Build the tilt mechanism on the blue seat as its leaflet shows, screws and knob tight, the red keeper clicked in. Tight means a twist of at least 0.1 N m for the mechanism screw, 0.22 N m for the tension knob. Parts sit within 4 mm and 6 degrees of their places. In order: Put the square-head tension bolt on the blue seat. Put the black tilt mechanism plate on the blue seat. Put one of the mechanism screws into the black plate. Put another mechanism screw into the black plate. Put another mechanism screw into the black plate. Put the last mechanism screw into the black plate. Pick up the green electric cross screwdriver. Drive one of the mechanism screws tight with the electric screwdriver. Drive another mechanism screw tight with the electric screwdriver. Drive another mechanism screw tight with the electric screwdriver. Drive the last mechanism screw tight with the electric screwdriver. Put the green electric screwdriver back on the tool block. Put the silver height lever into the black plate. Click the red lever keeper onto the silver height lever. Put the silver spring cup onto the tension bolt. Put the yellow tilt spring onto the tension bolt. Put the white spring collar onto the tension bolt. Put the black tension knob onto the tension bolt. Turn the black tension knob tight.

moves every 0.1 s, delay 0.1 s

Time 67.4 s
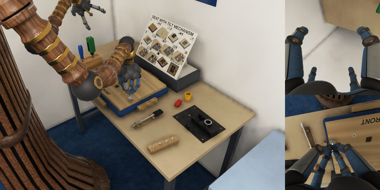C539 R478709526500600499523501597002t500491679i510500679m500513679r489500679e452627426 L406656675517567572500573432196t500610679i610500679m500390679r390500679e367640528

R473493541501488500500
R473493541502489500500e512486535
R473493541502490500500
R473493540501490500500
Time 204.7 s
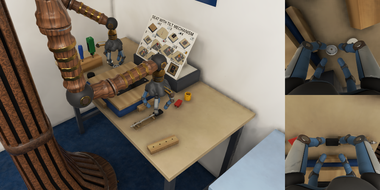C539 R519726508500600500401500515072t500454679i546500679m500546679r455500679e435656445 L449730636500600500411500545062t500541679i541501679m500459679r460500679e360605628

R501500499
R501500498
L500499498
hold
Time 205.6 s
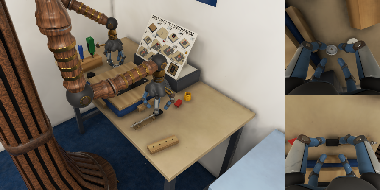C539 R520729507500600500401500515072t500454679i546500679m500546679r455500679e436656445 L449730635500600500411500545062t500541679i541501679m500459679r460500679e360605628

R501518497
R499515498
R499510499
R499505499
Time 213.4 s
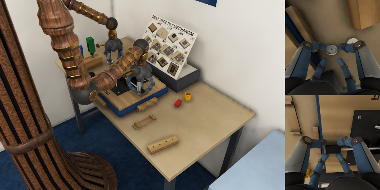C539 R495720538496600503512497599062t500459678i539499678m498540678r459502678e439655449 L449730635500600500411500545062t500541679i541501679m500459679r460500679e360605628

Rm501502500
R500494499
R500485499i501501500
R503478498500505500500
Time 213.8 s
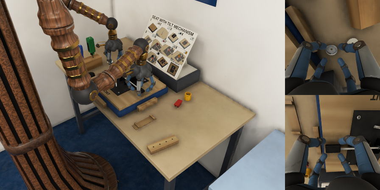C539 R495717538496600503512497599066t500457678i542499679m500543678r458500678e440655449 L449730636500600500411500545062t500541679i541501679m500459679r460500679e360605628

R509477496499514500500
R517485495499521500500
R524496494499525500500e519498503
R528504493499527500500
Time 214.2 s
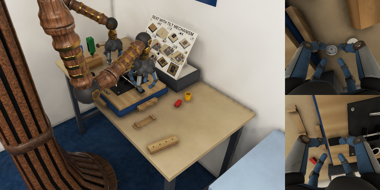C539 R502711537497600503540499592066t500457678i543500679m499543678r458500678e444655450 L449730635500600500411500545062t500541679i541501679m500459679r460500679e360605628

R529507492499527500500
R526507494499527500500
R525506494499527500500
R525505494500527500500
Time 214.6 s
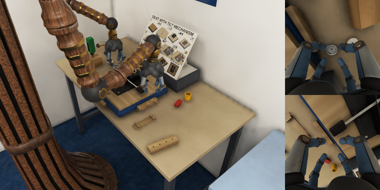C539 R514714534498600501574500567066t500457678i543500679m499543678r458500678e451653451 L449730635500600500411500545062t500541679i541501679m500459679r460500679e360605628

R526506493500527499500
R528507493499527499500
R530507492499527500500
R533508492500522500500
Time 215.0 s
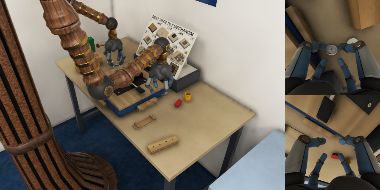C539 R527718532499600501595501531066t500457678i543500679m499543678r458500678e458652453 L449730635500600500411500545062t500541679i541501679m500459679r460500679e360605628

R539510491500514499500
R543510490500508499500
R543510490
R534512491
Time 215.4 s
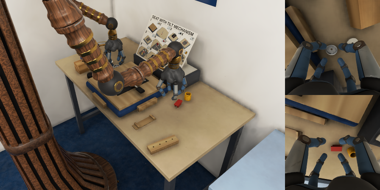C539 R545723529499600500599501517066t500457678i543500679m499543678r458500678e470648456 L449730635500600500411500545062t500541679i541501679m500459679r460500679e360605628

R520516494
R507514497
R501506498
hold
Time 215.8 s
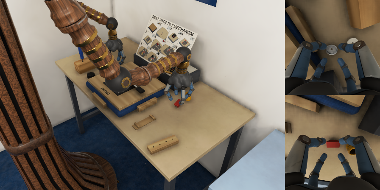C539 R551728527499600500599501517066t500457678i543500679m499543678r458500678e474646457 L449730635500600500411500545062t500541679i541501679m500459679r460500679e360605628

hold
hold
R500499499t500504500i496500500m501496500r504500500
hold
Rt500504500i496500500
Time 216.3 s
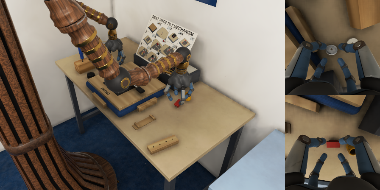C539 R551728527500600501599500517062t500459678i541500679m500541678r459500678e473646457 L449730636500600500411500545062t500541679i541501679m500459679r460500679e360605628

Rt500503499i494500498m500495499r505500499
Rt500513495i481500492m500482493r518500493
Rt500502499i497500499m500497499r503500499
Rt500508497i488500496m500488495r512500495
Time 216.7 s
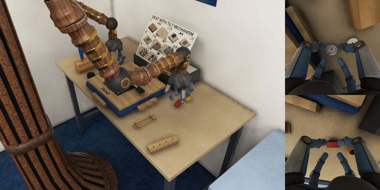C539 R551728527500600501599500517042t500468676i529500674m500529675r471500675e473646457 L449730635500600500411500545062t500541679i541501679m500459679r460500679e360605628

Rt500494503i510500504m500509504r491500504
Ri509500504
hold
hold
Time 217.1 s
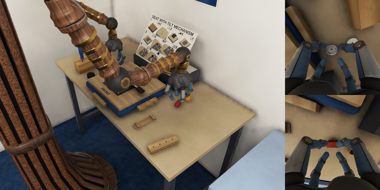C539 R551728527500600501599500517052t500464678i535500678m500535678r465500678e473646457 L449730635500600500411500545062t500541679i541501679m500459679r460500679e360605628

R500509500
R500519501500500499500
R500520500e508496502
R499514499
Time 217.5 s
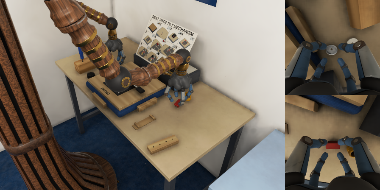C539 R551733528500600500599500517055t500463678i538500679m500537678r463500678e475645458 L449730635500600500411500545062t500541679i541501679m500459679r460500679e360605628

R500507498500500500500
hold
hold
hold
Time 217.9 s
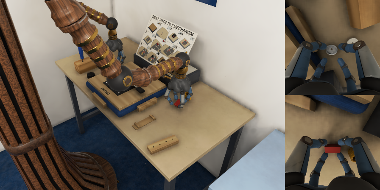C539 R551736528500600500598500517055t500463678i538500679m500537678r463500678e475645458 L449730635500600500411500545062t500541679i541501679m500459679r460500679e360605628

Rt500502500i497500500m500498500r502500500
Rt500504500i495500500m500496500r504500500
Ri495500500
Rt500504500i495500499m500496500r504500500
Rt500504500i495500499m500496500r504500500
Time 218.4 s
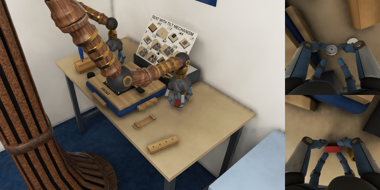C539 R551736528500600500598500517048t500466678i533500679m500534678r466500678e475645458 L449730635500600500411500545062t500541679i541501679m500459679r460500679e360605628

Rt500504500i495500500m500496500r504500500
Rt500500499i499500500m500499500r501500500
Rt500503498i495500497m500495497r505499497
Ri494500497m500494497r506499497
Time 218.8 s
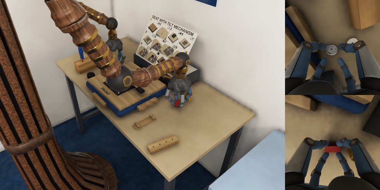C539 R551736528500600500598500517044t500468678i531500679m500532679r468501679e475645458 L449730635500600500411500545062t500541679i541501679m500459679r460500679e360605628

Rr505499498
Ri496501498m501496498
hold
Rm501496499
